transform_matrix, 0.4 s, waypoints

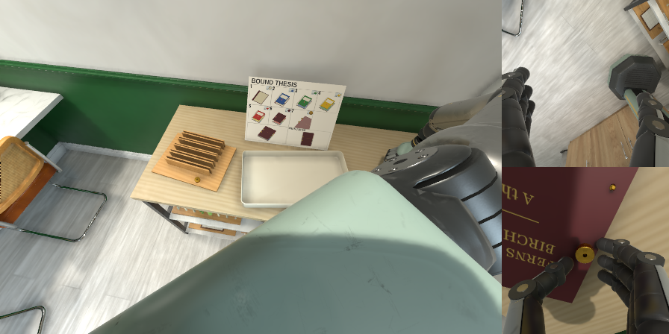R 160 -811 838, 1 0 -100, 94 35 1, 29, tips 0 -24 145, 23 23 147, 0 23 146, -23 22 146. L 389 578 1132, 0 0 -100, 0 -100 0, 126, tips 0 76 145, 23 -74 147, 0 -74 147, -23 -74 147. Base. Head -32 58. Camera 112 -38 1553, 45 -27 -85, -52 -85 0
right matrix: -0.350 0.937 0.006 0.160 0.937 0.350 0.003 -0.811 0.000 0.006 -1.000 0.838; gripper: 0.029; thumb: 0.000 -0.024 0.145; index: 0.023 0.023 0.147; middle: 0.000 0.023 0.146; ring: -0.023 0.022 0.146
left matrix: 1.000 -0.001 -0.002 0.389 -0.001 -1.000 0.001 0.578 -0.002 -0.001 -1.000 1.132; gripper: 0.126; thumb: 0.000 0.076 0.145; index: 0.023 -0.074 0.147; middle: 0.000 -0.074 0.147; ring: -0.023 -0.074 0.147
base: 0.000 0.000 0.000
head: -0.551 1.017

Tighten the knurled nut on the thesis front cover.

right matrix: -0.955 0.297 0.009 0.165 0.297 0.955 0.003 -0.805 -0.007 0.006 -1.000 0.838; ring: -0.023 0.023 0.146
left matrix: 1.000 -0.001 -0.002 0.389 -0.001 -1.000 0.000 0.578 -0.002 0.000 -1.000 1.132
head: -0.549 1.017
